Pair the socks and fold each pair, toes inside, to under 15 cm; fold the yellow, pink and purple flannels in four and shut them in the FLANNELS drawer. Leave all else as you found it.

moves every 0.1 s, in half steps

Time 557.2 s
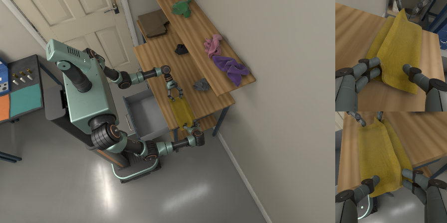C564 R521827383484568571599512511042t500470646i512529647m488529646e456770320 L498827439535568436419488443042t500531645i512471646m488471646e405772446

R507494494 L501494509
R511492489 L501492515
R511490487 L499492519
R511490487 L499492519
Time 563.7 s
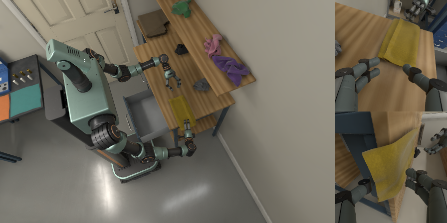C564 R516837386498538592486408538053t500465646i512534647m488535646e451772317 L495816455535568436419488443042t500531645i512471646m488471646e404769458

R500494496t500505500i500495500m500495500
R500494496t500505500i500495500m500495500
R500494496t500505500i500495500m500495500
R500494496t500506500i500495500m500495500
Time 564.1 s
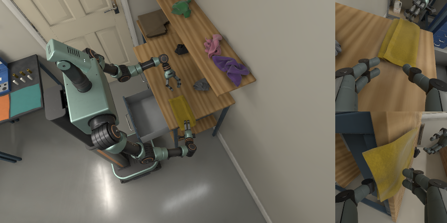C564 R517836385498538592486408538041t500471646i512528647m488528646e451772316 L495816455535568436419488443042t500531645i512471646m488471646e404769458

R500494496t500506500i500495500m500495500
R500494496t500506500i500495500m500495500
R500494496t500506500i500495500m500495500
R500494496t500506500i500495500m500495500
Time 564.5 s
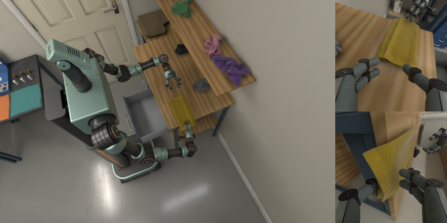C564 R517835384498538592486408538028t500478646i512523647m488523646e451772315 L495816455535568436419488443042t500531645i512471646m488471646e404769458

R500494496t500506500i500495500m500495500
R500494496t500506500i500495500m500495500
R501494496t500506500i500495500m500495500
R501494496t500506500i500495500m500495500
